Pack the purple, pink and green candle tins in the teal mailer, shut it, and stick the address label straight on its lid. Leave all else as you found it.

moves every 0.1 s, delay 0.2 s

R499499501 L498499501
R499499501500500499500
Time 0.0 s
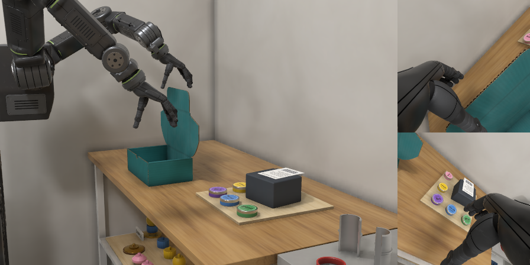C511 R470555572500600500595500530081t513490603i518589604m503590605r489590602l476588586e394462553 L480540682500600500405500470081t513510603i518411604m503410605r489410602l476412586e408482732

R502498501502500497500
R507497502505499493500
R513496502509499488500
R520495502512500483500
R526495502513502479500e494542462
R531497502513504476500e497553459
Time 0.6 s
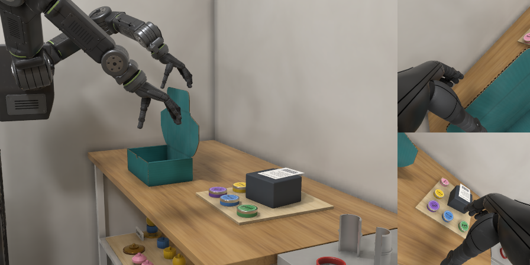C511 R474554573509599507595489531081t513490603i518589604m503590605r489590602l476588586e393465548 L480540683500600500405500470081t513510603i518411604m503410605r489410602l476412586e408482732

R535502502511507477500e502564458 L499500501
R536510506508509480500e511575462
R535520514505509486500e520581469
R533529524501508494500e530585479
R529534535499507503500e540582491
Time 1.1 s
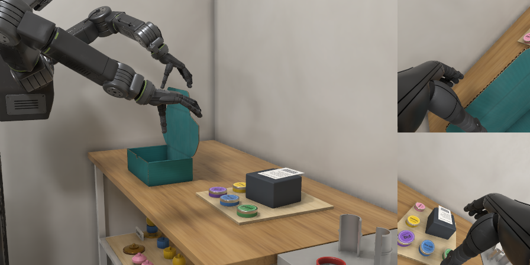C511 R491556575542588522587454517081t513490603i518589604m503590605r489590602l476588586e394495529 L480540682500600500405500470081t513510603i518411604m503410605r489410602l476412586e408483732

R521535542497507512500e545569501
R510532546494505519500
R499526546492501523500e546539516
R490520545490497524500e543527518
R484513542489493522500e539515519
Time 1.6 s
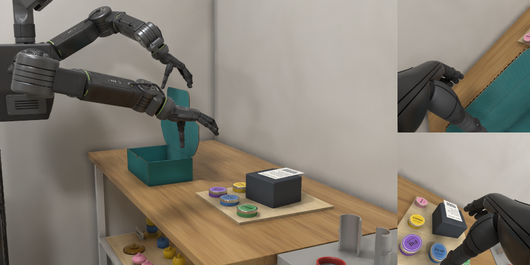C511 R499569589532594515594466510081t513490603i518589604m503590605r489590602l476588586e407519528 L480540682500600500405500470081t513510603i518411604m503410605r489410602l476412586e408482733

R482506536489490519500e534505518
R484502527491490515500
R488499518493493510500
hold
hold
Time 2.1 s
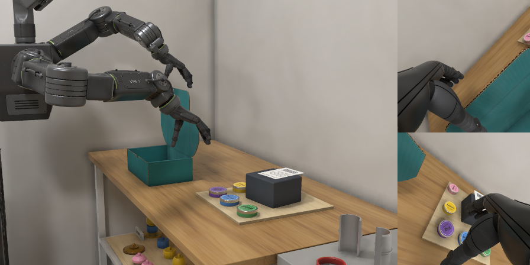C511 R492574604502600501597498524081t513490603i518589604m503590605r489590602l476588586e424526536 L480540683500600500405500470081t513510603i518411604m503410605r489410602l476412586e408482732

hold
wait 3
R498499502
hold
hold
hold
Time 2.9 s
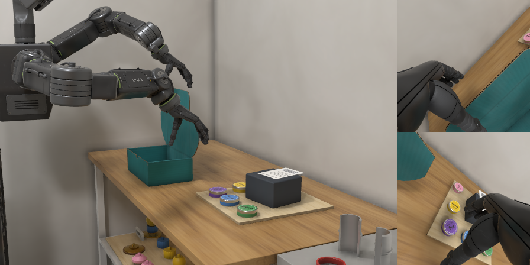C511 R491574605500600500597500525081t513490603i518589604m503590605r489590602l476588586e425526537 L480540682500600500405500470081t513510603i518411604m503410605r489410602l476412586e408482732

L499490501t500499500i500501500m500502500r500502500l500501501
L499482501t500496501i500505501m500505500r500505500l500503502
L498475501t500496501i500505501r500505500e494487495
L498476501t500494501i500505501m500505500r500505500l500503502e492483492
L498482500t500493501m500501500r500504500l500503502e493486493
R498499500 Lt500483502i500508501m500503500
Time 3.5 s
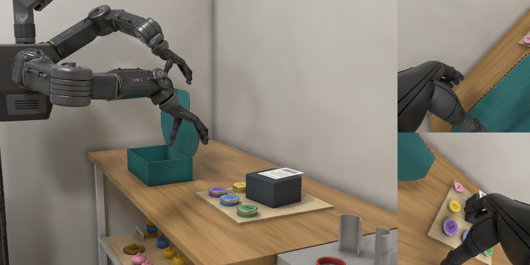C511 R491574605500600500597500525081t513490603i518589604m503590605r489590602l476588586e425526537 L480534683500600500405500470079t513507604i518416605m503415605r490415602l476415587e406479731

Lt500497500i500501500m500501500r500501500
Lt500489501i500506501m500505500
Lt500508499i500497499m500501500
hold
hold
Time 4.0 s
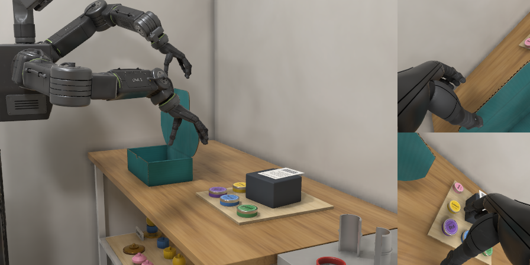C511 R491574605500600500597500525081t513490603i518589604m503590605r489590602l476588586e425526537 L480531682500600500405500470064t513496606i518421606m503418605r490418602l477419589e405477730

L498499501
L497499502
hold
hold
L498499501
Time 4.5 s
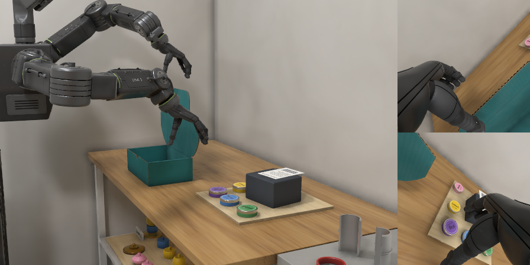C511 R491574605500600500597500525081t513490603i518589604m503590605r489590602l476588586e425526537 L480531682500600500405500470072t513503605i518418605m503419605r490418602l477419589e404477730

hold
hold
B499498502
B498492506
B496483513
B494474521
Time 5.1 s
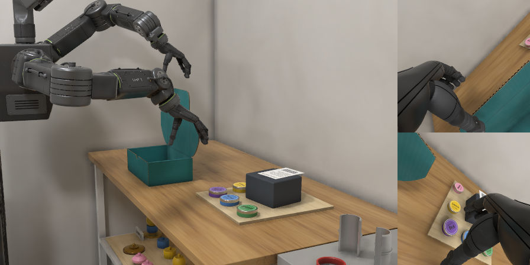C511 R491574605500600500597500525081t513490603i518589604m503590605r489590602l476588586e425526537 L479531683500600500405500469072t513503605i518418605m503419605r490418602l477419589e404477731

B492465528
B491458533
B490452537
B489447542
B488443545
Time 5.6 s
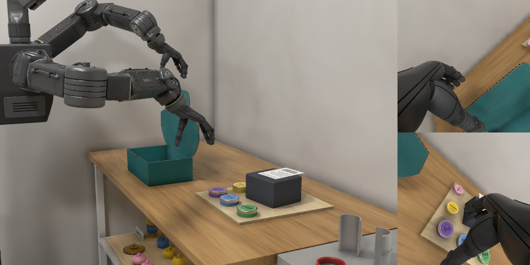C511 R496574601500600500594500535081t513490603i518589604m503590605r489590602l476588586e435526528 L477531677500600500408500460072t513503605i518418605m503419605r490418602l477419589e398477719

B488441547
B488440548
B488440547
B488442546
B488445543
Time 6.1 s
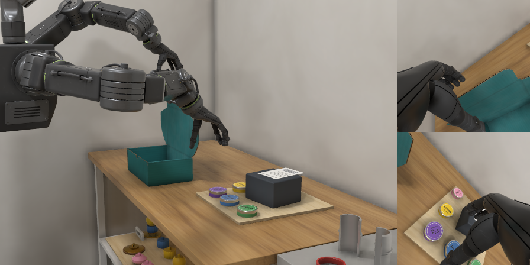C511 R507574596500600500586500551081t513490603i518589604m503590605r489590602l476588586e459526513 L474531667500600500417500445072t513503605i518418605m503419605r490418602l477419589e390477695

B489450539
B490456535
B492463530
B493470524
B495479517
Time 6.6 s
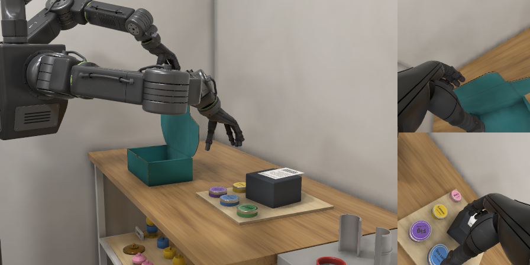C511 R517574592500600500577500564081t513490603i518589604m503590605r489590602l476588586e486526502 L473531657500600500427500432072t513503605i518418605m503419605r490418602l477419589e385477669

B497488509
hold
hold
hold
hold
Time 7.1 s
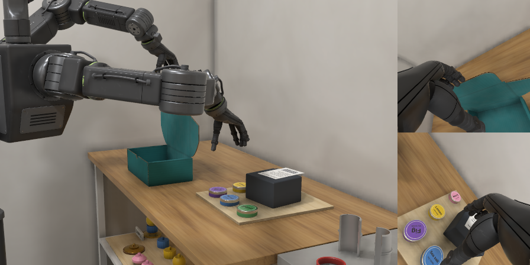C511 R519574591500600500575500566081t513490603i518589604m503590605r489590602l476588586e491526501 L474531655500600500429500430072t513503605i518418605m503419605r490418602l477419589e384477664

hold
hold
hold
hold
R494506509t500501501i500499501m500498500r500498500l500499501 L486499495
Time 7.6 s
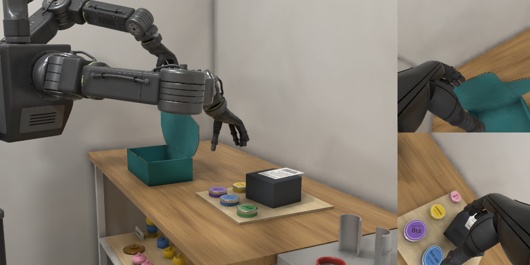C511 R519574591500600500575500566081t513490603i518589604m503590605r489590602l476588586e491526501 L474531655500600500429500430072t513503605i518418605m503419605r490418602l477419589e385477664

R491515517500501500500t500505501i500495501m500495500r500495500l500497502 L474500490
R486527526500502500500t500504501m500495500 L459502489501502498500
R484536530t500506501i500496500m500495500r500495500l500497502 L451506495502504497500
R486545525500502500500i500500499m500496500r500496500l500497502 L457513514503507494500e456503523
R490549517t500503500i500502499 L469520535504510491500e455515529
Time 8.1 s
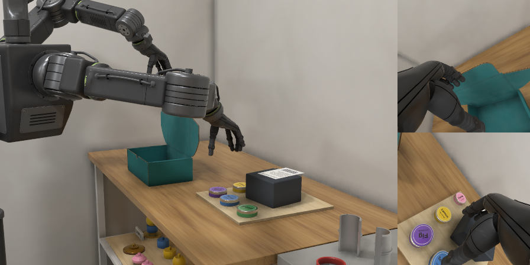C511 R516582599500600500576500565076t513494604i517581607m503585605r490585602l476585588e494530508 L463532652502600502428503431072t513503605i518418605m503419605r490418602l477419589e376475667

R494546509i500503498r500499500 L481525549505513488500e456527532
R497538504i500503498 L486527554506514487500
R498523501i500503498 L488527556507514487500
Rt500504501i500506499m500499500 L488526556507514487500
Rt500509501i500504499m500497500 L488526556507514487500
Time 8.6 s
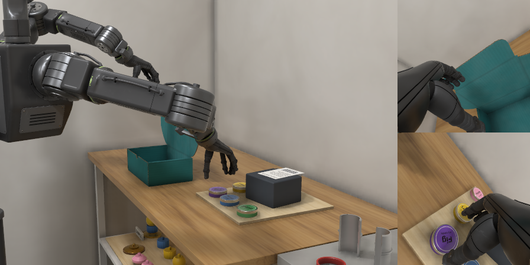C511 R513599603500600500577501564071t513497604i517579607m503582605r490582602l477581589e495537514 L455540669517598507419518444072t513503605i518418605m503419605r490418602l477419589e360482677

R499500499t500499500i500503498m499500500 L488527557506514487500e462541516
Ri500501499m500501500 L489527558506513487500e466540512
Ri500502499 L489527558507513486500e472536508
L489527557507513486500e477536506
Ri501504498 L489527556507513487500
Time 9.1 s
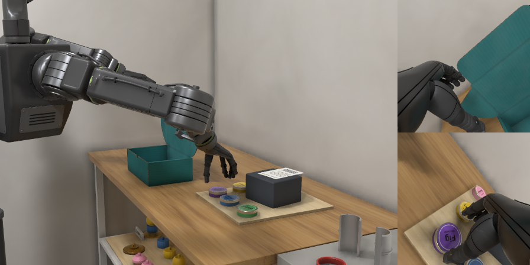C511 R513601603500600500577500564069t513498605i517579607m503581605r490582602l477581589e494538514 L451551693537592510415538464072t513503605i518418605m503418605r490418602l477419589e343499686

Ri501504498 L490523549506512489500
Rt500506501i500505499m500498500 L491518539505509491500
Rt500514501i500501500m500496500 L494511524503505494500
Rt501521501i500496501m500494500
Rt500516500m500496500
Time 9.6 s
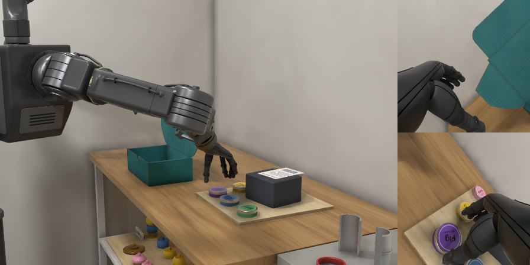C511 R513601603500600500577500564066t513502605i517582607m503580605r490582602l477581589e495538514 L447562715554584511418555484072t513503605i518418605m503418605r490418602l477419589e336514688

Rt500488499i500501499m500504500 L500499499500500499500
Ri500504498m500505500 L500499499
Ri500505498
Ri500504498
Ri500504498
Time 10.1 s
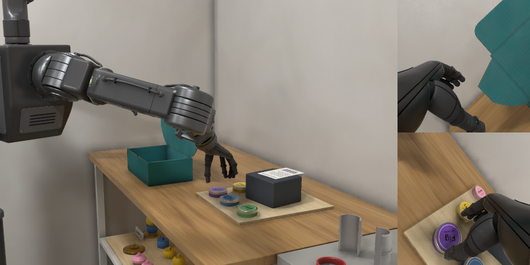C511 R513601603500600500577500564066t513501605i517578607m503581605r490582602l477581589e495538514 L447562716555583511419556484072t513503605i518418605m503418605r490418602l477419589e336515688

Ri500504498
R500499499i500504498 L500499498
Ri500503498 L500499498
Ri500503498
Ri500503498
Ri501504498
Ri501504498
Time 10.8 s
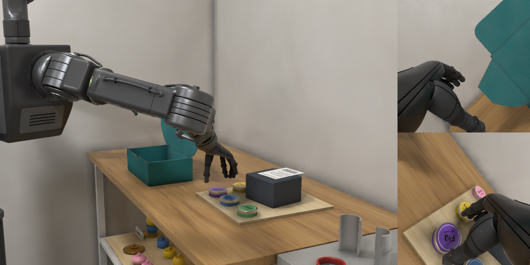C511 R513601603500600500577500564070t513497605i518578607m503581605r490582602l477581589e495538514 L447562715555583510419556484072t513503605i518418605m503418605r490418602l477419589e336515688

Ri501504498
R499507499t500504500i500504498m500494500r500495500l500495502
R499520499t500510500i500498498m500489500r500489500l500489503
R498528499t500511500m500488500r500488500l500488502
R498526500t500510500i500497498m500488500r500488500l500490500
R498518500t500510500i500494499m500495500r500495500
R499510499t500503500i500489500m500499500r500495500l500499499
Rt500499500i500501500r500499500l500502500
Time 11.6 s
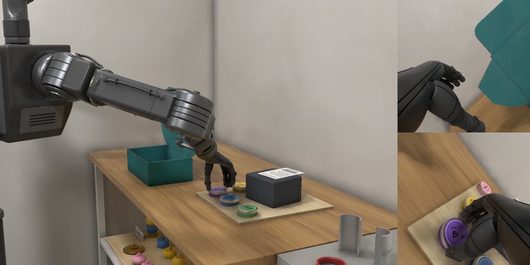C511 R513608603500600500577500564052t513508605i518575606m503569605r490570602l477567593e494541515 L447562715555583510419556484072t513503605i518418605m503418605r490418602l477419589e336515688

Rt500513499i500497500m500493499
R500494499t502529494i500490499m500489498e501496501
R500480499t503539489i499481498m500487497e502490499
R499463500m501486497e503483496
R497448500t502538488i499479496m501481496r500496500l500497500 L499499499
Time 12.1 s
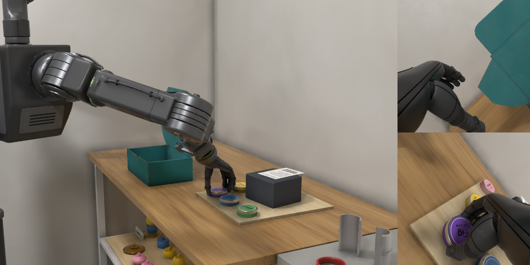C511 R513610603500600500577500564049t513509605i518570606m503570605r490566602l477568592e494542515 L447562715555583510419556484072t513503605i518418605m503418605r490418602l477419589e336515688

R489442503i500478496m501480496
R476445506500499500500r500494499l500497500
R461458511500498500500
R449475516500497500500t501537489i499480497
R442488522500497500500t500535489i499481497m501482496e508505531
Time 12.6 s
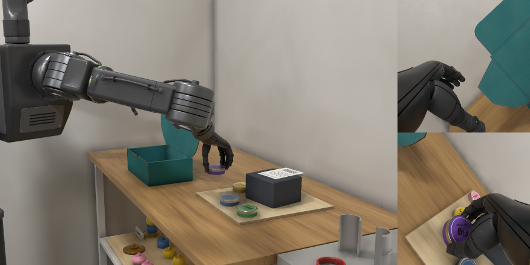C511 R508589604500600500577500564047t514510605i518570605m503570606r489564602l477565592e495534514 L447562715555583510419556484072t513503605i518418605m503418605r490418602l477419589e336515688

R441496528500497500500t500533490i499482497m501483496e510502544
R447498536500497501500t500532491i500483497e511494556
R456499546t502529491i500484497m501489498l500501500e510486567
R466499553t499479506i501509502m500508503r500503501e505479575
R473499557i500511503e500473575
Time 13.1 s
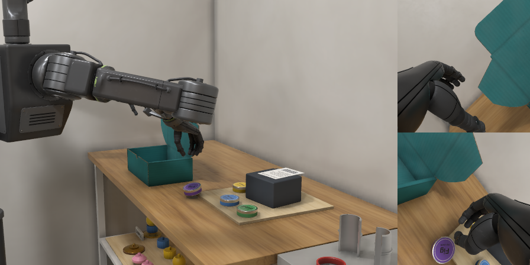C511 R485585616500600500574500567003t514539597i517554603m504555602r489561601l477564592e499534533 L447562715555583511419556484072t513503605i518418605m503418605r490418602l477419589e336515688

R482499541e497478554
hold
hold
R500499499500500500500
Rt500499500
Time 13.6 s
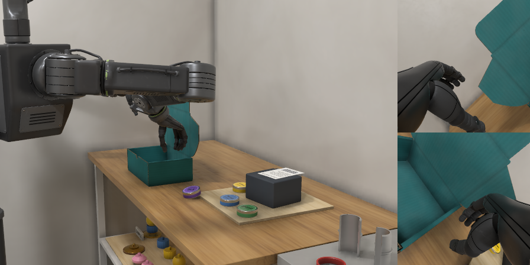C511 R476585633500600500574500568034t512517604i517563606m504564606r489564602l477565592e498526552 L447562716555583510419556484072t513503605i518418605m503418605r490418602l477419589e336515688

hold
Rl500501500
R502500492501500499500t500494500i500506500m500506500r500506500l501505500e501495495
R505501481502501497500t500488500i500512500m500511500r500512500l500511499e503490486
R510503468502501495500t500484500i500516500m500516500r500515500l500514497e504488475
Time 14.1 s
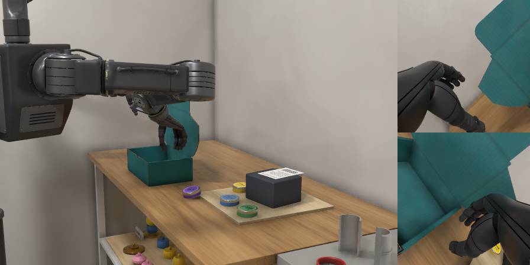C511 R476585633500600500573500568036t512515604i517564606m504564606r489564602l477566592e498526553 L447562716555583510419556484072t513503605i518418605m503418605r490418602l477419589e336515688

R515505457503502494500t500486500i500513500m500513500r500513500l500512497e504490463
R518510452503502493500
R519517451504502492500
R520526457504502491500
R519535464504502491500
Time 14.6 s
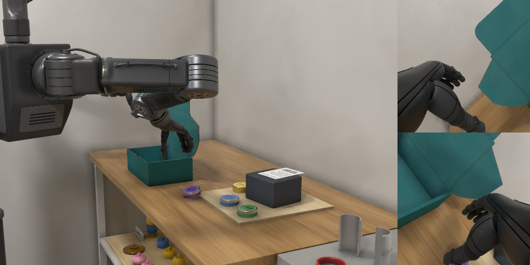C511 R482586621507600504574493566071t512498604i518581606m504581606r489581603l477582589e500523541 L447562715555583510419556484072t513503605i518418605m503418605r490418602l477419589e336515688

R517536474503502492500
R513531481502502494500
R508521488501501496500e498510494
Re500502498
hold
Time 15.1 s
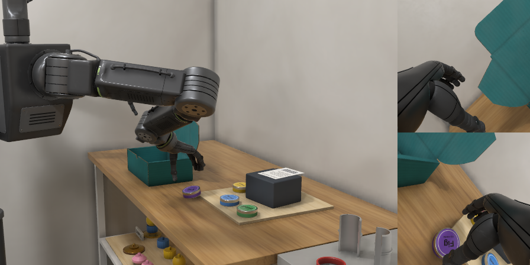C511 R490599607518598509575480564073t512496604i518582606m504582606r489582603l477582589e499531527 L447562715555583510419556484072t513503605i518418605m503418605r490418602l477419589e336515688

hold
hold
R502513501t500501500l500499500
R504525503499500500500t500507500i500495500m500494500r500495500l500495502
R505529503t500512500i500489500m500489500r500489500l500491503
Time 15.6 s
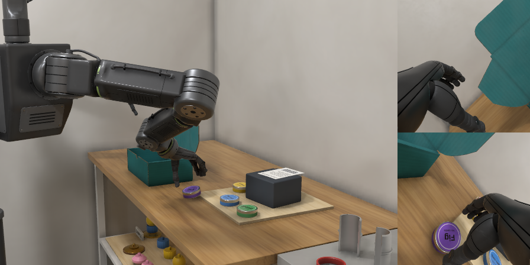C511 R491602605520598509574479563073t512496604i518582606m504582606r489582603l477582589e499532527 L447562715555583510419556484072t513503605i518418605m503418605r490418602l477419589e336515688

R504523502t500512500m500489500l500491502
R502513500t500511500i500490500m500488500r500489500l500491501
Rt500499500i500490500m500495500l500494500
Rt501507500i500498500m500498499r500497500l500498500
R500501499t502523496i500492499m500496498
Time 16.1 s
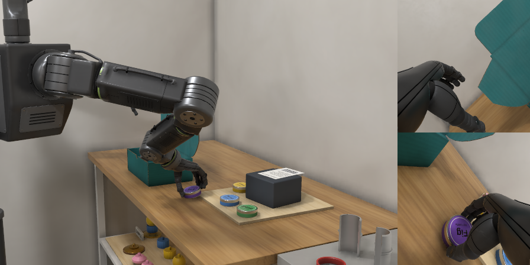C511 R493612607520598508574480564051t512507605i518571606m503571606r489569603l477570592e498536530 L447562715555583510419556484072t513503605i518418605m503418605r490418602l477419589e336515688

Rt503539490i500486498m500493498
R500498500t503539489i499482497m500490498
R500486500499500502500t503538488i499477496m500485497r500498500l500498500e502489499
R500472500498500505500i499476496m500483497r500496500l500496500e503479494
R501456500496500509500m501483497
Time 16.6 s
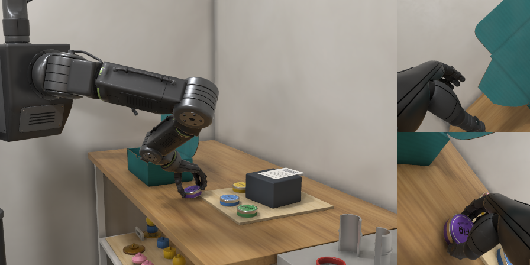C511 R493612607520598508574480564048t513511604i518572605m503572605r489568603l477569592e498536530 L447562715555583510419556484072t513503605i518418605m503418605r490418602l477419589e336515688

R499445500496500512500r501494499
R495440503496499513500
R488444508496498512500e501468497 Le501500500
R477460520497496509500e503477519
R468479534498495505500e505486543
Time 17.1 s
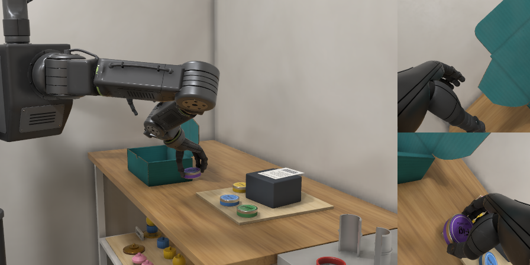C511 R492592607506600503576494564048t513511604i518571605m503571605r490565602l477565592e499523524 L447562715555583510419556484072t513503605i518418605m503418605r490418602l477419589e336515688

R467492547e504492561
R471497555e499489572
R475498558t501538488r500496499e494491572
R477499559e489500568
R477499559
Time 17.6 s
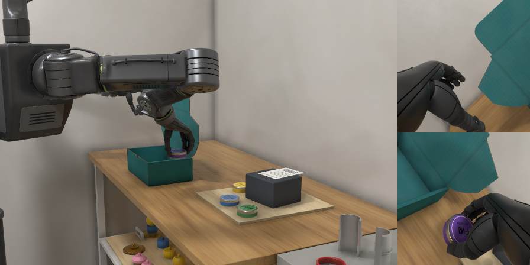C511 R480585624500600500573500568048t514511604i518571605m503571605r490565602l477565592e499517548 L447562716555583510419556484072t513503605i518418605m503418605r490418602l477419589e336515688

R478499559
R478499559
R478499560e474506556
R478499559e470507555
R479499559e467507552
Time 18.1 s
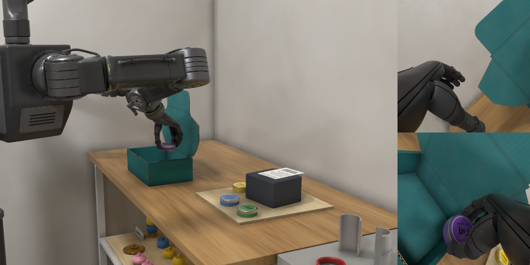C511 R472585647500600499573500568048t513511605i518571605m503571605r489564602l477565592e493519569 L447562715555583510419556484072t513503605i518418605m503418605r490418602l477419589e336515688

R480503559e463511549
R482508556e460516547
R486511548e463517538
R490511537e469518528
R494508522e480515516
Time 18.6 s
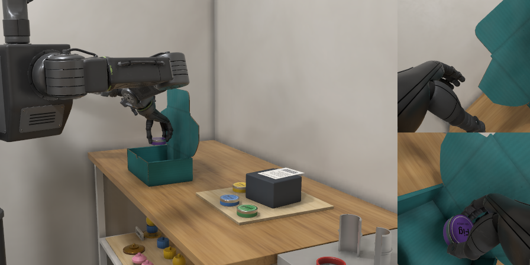C511 R461587675500600499573501568048t513511605i518571605m503571605r489564602l477565592e475524594 L447562716555583510419556484072t513503605i518418605m503418605r490418602l477419589e336515688

R498504509
hold
hold
hold
hold
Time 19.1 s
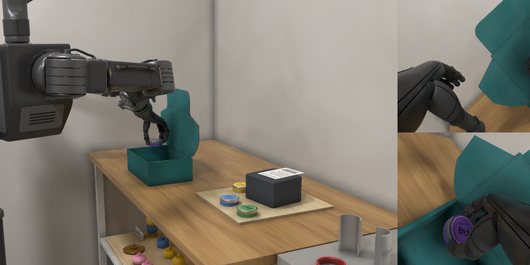C511 R459589683500600500573500568048t513511605i518571605m503571605r489564602l477565592e470527598 L447562716555583510419556484072t513503605i518418605m503418605r490418602l477419589e336515688

hold
hold
R501499498
hold
hold
R500499498
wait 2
R500510498e497513502
R500523499e495525500
R500535499t501538487e492538499
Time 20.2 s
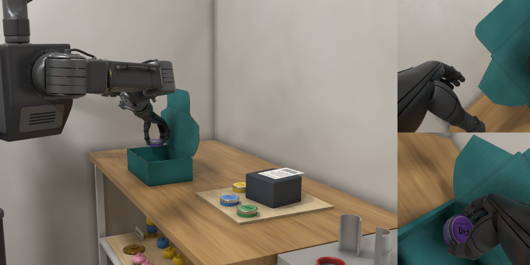C511 R459589683500600500573500568048t513511605i518571605m503571605r489564602l477565592e471527598 L447562716555583510419556484072t513503605i518418605m503418605r490418602l477419589e336515688

R500542499e489543498
R500541498e487541498
R500536498e487536497
R500529498e487530498
R500522498
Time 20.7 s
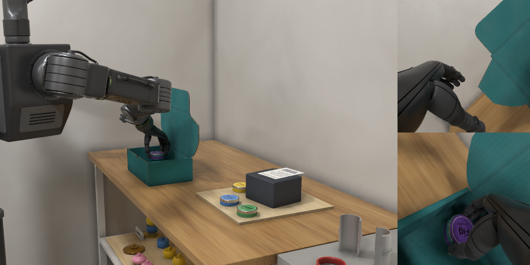C511 R459605683500600500573500568048t512510604i518571605m503571605r489565602l477565592e467544596 L447562716555583510419556484072t513503605i518418605m503418605r490418602l477419589e336515688

R500513498
hold
hold
hold
hold
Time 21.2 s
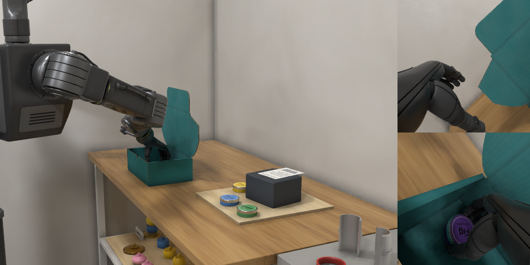C511 R460612683500600500573500568048t511510604i518571605m503571605r489565602l477565592e464549596 L447562716555583510419556484072t513503605i518418605m503418605r490418602l477419589e336515688

R499498499t501521496i499488499m501492499r501498500
R499497499t501500500i500499500m500499500r500499500
R500494499t500499500i500501500m500501500r500501500l500501500
R500490498t500499500i500502500m500502500r500502500l500502500
R500479498t499500500i500503500m500503500r500503500l500503500
R500466498t500499500i500503500m500503500r500504500l500504500
R500450498t500491500i500508500m500508500r500510500l500511499e512476501
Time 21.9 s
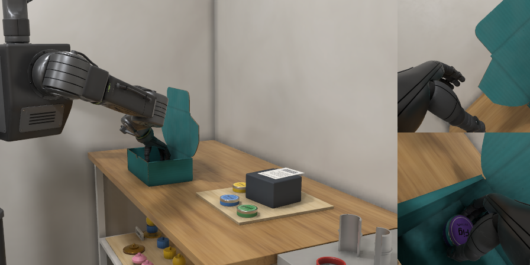C511 R459610683500600500573500568053t512507604i518572606m504573605r489566602l477567592e465548596 L447562716555583510419556484072t513503605i518418605m503418605r490418602l477419589e336515688

R501442495t501488500i500511500m500512500r500514500l500513498e517462500
R506444481t501491500i500508500m500508500r500512500e527452492
R511455464i500502500m500503500l500505498e535447481
R517472448i499498500m500498500e540447468
R520487438e538450461 Le501500500
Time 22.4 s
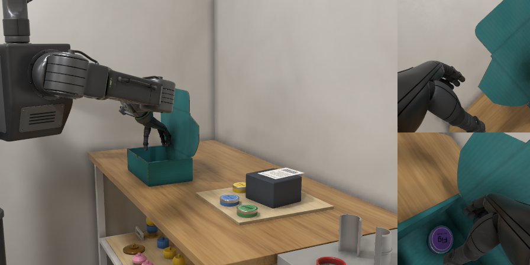C511 R460592682500600501573499568075t512497604i518584606m504584606r489580602l477580590e472537595 L447562716555583510419556484072t513503605i518418605m503418605r490418602l477419589e336515688

R522496432e533453457
R523499431t500501500e531465451
R522500430e529478446
R522500431e526488443
R522501431e523493439
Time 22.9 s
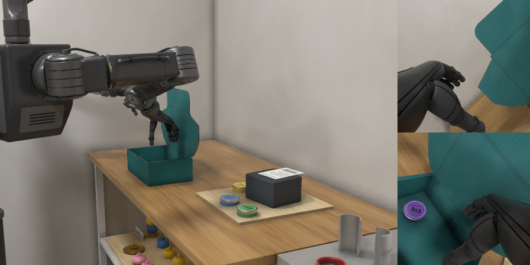C511 R468585658501600502573498568073t512496604i517582606m504582606r489582602l476582589e488517578 L447562715555583510419556484072t513503605i518418605m503418605r490418602l477419589e336516688

R522501431e519496436
R523500432e515499431
R525500434
R536500446
R548500461
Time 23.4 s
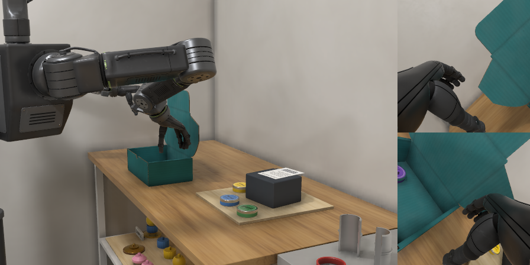C511 R479585629500600501573499568072t512497604i517582606m504582606r489582602l476582589e498513552 L447562716555583510419556484072t513503605i518418605m503418605r490418602l477419589e336515688

R559501481
R565501498
R567500509
R568499513e501499511
R568498514e501496516
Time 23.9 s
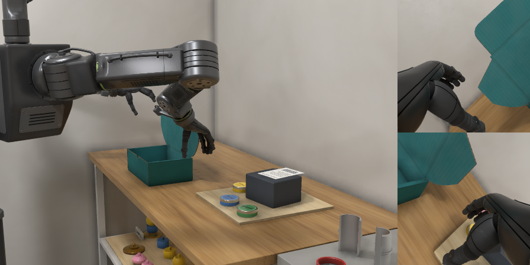C511 R502585616499600500573500568072t512497604i517582606m504582606r489582602l476582589e499515530 L447562715555583511419556484072t513503605i518418605m503418605r490418602l477419589e336515688

R568498514
R568498514
R568499515
R568499515
R565503515
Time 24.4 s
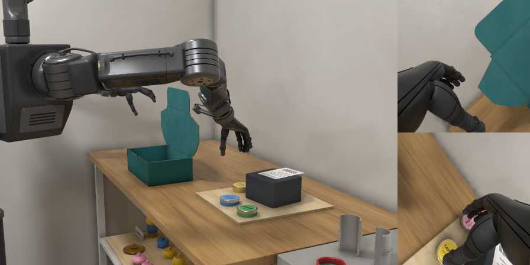C511 R531585623499600500573501568072t512497604i517582606m504582606r489582602l476582589e500515538 L447562715555583511419556484072t513503605i518418605m503418605r490418602l477419589e336516688

R555517512
R542533510
R525542505
R511541502
R502528500
